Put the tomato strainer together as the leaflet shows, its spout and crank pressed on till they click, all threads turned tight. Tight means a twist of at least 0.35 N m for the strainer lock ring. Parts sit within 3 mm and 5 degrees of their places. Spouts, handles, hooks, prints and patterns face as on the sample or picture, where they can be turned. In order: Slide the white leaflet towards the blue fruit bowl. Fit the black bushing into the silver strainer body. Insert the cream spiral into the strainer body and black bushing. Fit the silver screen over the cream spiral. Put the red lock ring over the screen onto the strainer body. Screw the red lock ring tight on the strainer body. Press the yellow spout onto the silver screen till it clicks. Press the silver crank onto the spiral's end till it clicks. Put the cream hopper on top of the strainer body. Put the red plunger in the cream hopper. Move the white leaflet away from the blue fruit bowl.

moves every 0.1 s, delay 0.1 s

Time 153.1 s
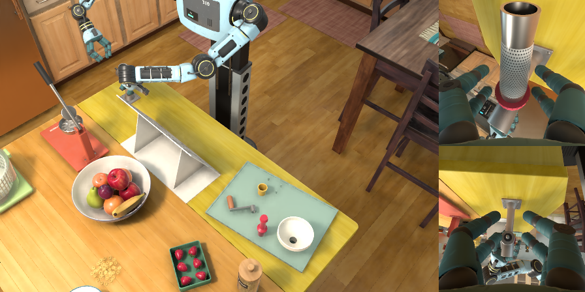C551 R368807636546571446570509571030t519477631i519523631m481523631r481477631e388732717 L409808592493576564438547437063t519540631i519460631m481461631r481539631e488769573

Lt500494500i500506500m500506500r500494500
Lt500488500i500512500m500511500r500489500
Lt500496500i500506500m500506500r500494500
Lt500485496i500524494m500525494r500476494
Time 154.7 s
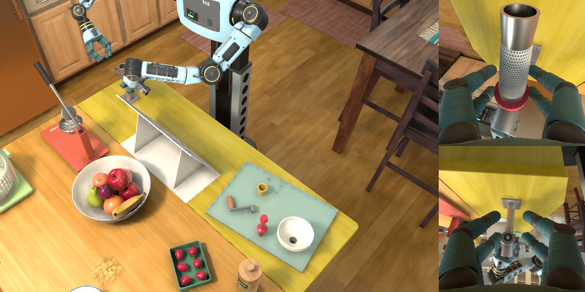C551 R368807636546571446570509571030t519477631i519523631m481523631r481477631e388732717 L409808591480584550432525431041t519529631i519471631m481467632r481532632e494775572

L503500502475500524500m500513498r500487498
L502500502475500524500m500514498r500487497
L502500502475501525500r500486497
L502500501474501525500m500515497r500485497
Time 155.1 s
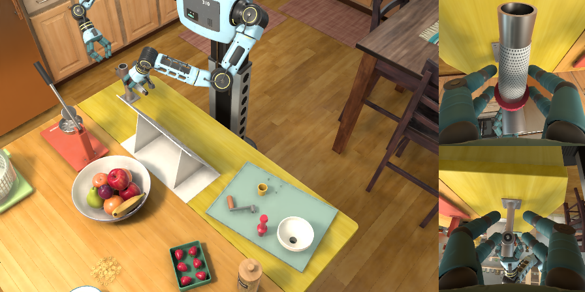C551 R368807636546571446570509571030t519477631i519523631m481523631r481477631e388732717 L409808591458586528431489429041t519529631i519472631m481468632r481532632e505782569

L502500501474500525500m500516497r500484497
L502501501474500525500m500517497r500484496
L502501501474500525500m500517496r500483496
L502500501474500525500m500518496r500482496e528516510
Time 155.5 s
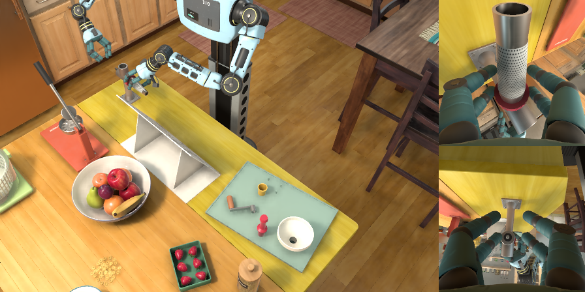C551 R368807636546571446570509571030t519477631i519523631m481523631r481477631e388732717 L408808591433574502441448439041t519529631i519472631m481468632r481532632e516787568

L502500501474500525500m500519496
L502500500474500525500r500481495
L502500500474500525500m500520495r500480495
L501500500474500526500m500521495r500480495
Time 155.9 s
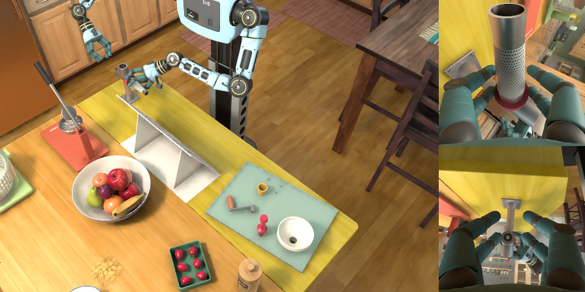C551 R368807636546571446570509571030t519477631i519523631m481523631r481477631e388732717 L408807590412544481465414464040t519528631i519472631m481468632r481531631e526793571

L501500500473500526500r500479495
L502500500473500525500m500523494
L502501500474500524500m500524494
L502502501476500522500m500525493r500479494
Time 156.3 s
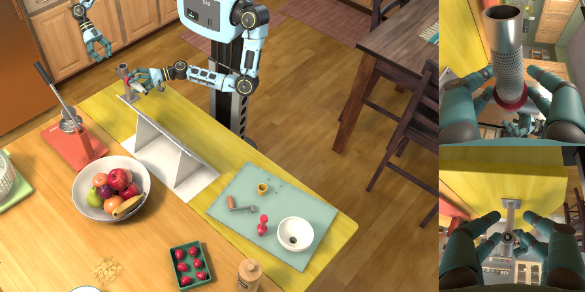C551 R368807636546571446570509571030t519477631i519523631m481523631r481477631e388732717 L408807590404507473494400493040t519528631i519472631m481467632r481530631e533798581

L501501501479500519500m500526493r500478494
L501500500484501515500m500526493
L501499500489501510500r500475494
L502499501494500506500m500526493r500474493
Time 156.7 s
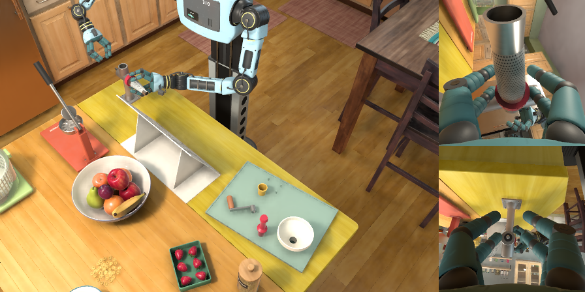C551 R367807636546571446570509571030t519477631i519523631m481523631r481477631e388732717 L408807590405480475516403516040t519528631i519472631m481469631r481533631e531799583

hold
Lm500527492r500473492
L502498500r500472492
Lr500471492
Lt500507500i500493500m500521494r500477494
Lt500511500i500489500m500516496r500482495
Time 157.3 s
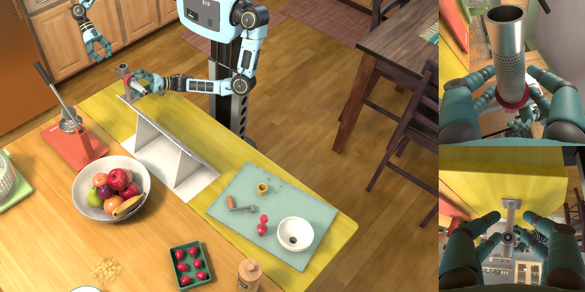C551 R368807636546571446570509571030t519477631i519523631m481523631r481477631e388732717 L408807590406476476520404520040t519528631i519472631m481469631r481532631e530798582

Lm500514496r500484496
Lm500513497r500485496
Lm500513497r500487497
L502500501501500499500m500511498r500489497
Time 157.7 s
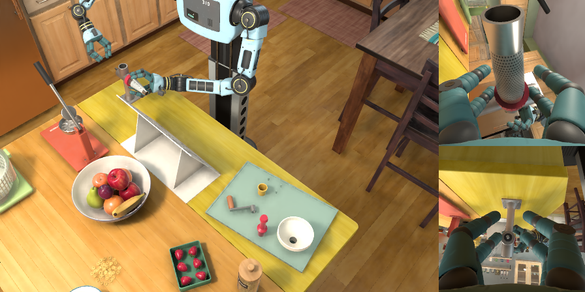C551 R368807636546571446570509571030t519477631i519523631m481523631r481477631e388732717 L408807590406476476520404520060t519539631i519462631m481468631r481532631e530798582

Lm500510498r500490497
L502500501501500499500m500509498r500491498
L502499501502500498500m500507498r500493498
L502499500506500494500m500506499r500494499
